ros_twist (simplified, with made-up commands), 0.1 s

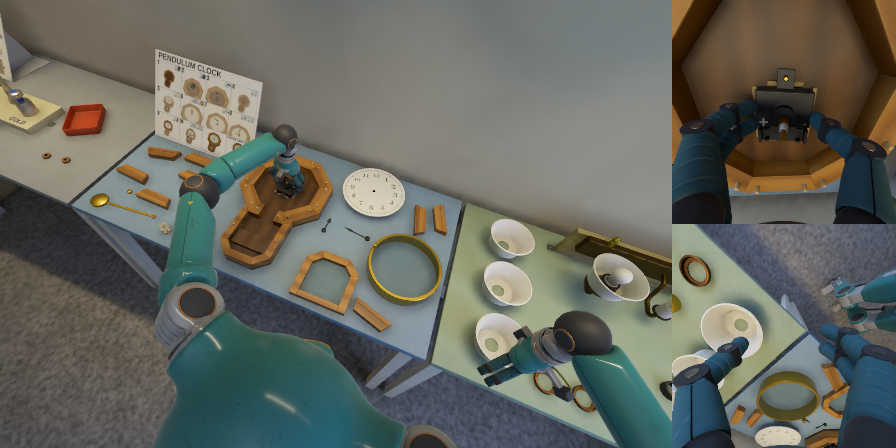R 347 -351 202, 0 0 -100, -81 59 0, 79, tips 0 -49 145, 12 48 147, -12 48 147. L 628 415 41, 5 7 -100, -12 99 6, 57, tips 0 37 145, 12 -37 146, -12 -37 147. Base. Camera 24 -59 907, 52 23 -82, 49 -87 7

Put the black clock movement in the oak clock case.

right_twist: {linear: {x: 0.000, y: 0.000, z: 0.000}, angular: {x: 0.00, y: 0.00, z: 0.00}}
right_gripper: {position: 0.080}
right_thumb: {thumb_x: 0.000, thumb_y: 0.000, thumb_z: 0.000}
right_index: {index_x: 0.000, index_y: 0.000, index_z: 0.000}
right_middle: {middle_x: 0.000, middle_y: 0.000, middle_z: 0.000}
left_twist: {linear: {x: 0.001, y: 0.002, z: -0.013}, angular: {x: -0.14, y: 0.18, z: 0.00}}
left_gripper: {position: 0.042}
left_thumb: {thumb_x: 0.000, thumb_y: 0.000, thumb_z: 0.000}
left_index: {index_x: 0.000, index_y: 0.000, index_z: 0.000}
left_middle: {middle_x: 0.000, middle_y: 0.000, middle_z: 0.000}
cmd_vel: {linear: {x: 0.000, y: 0.000}, angular: {z: 0.00}}
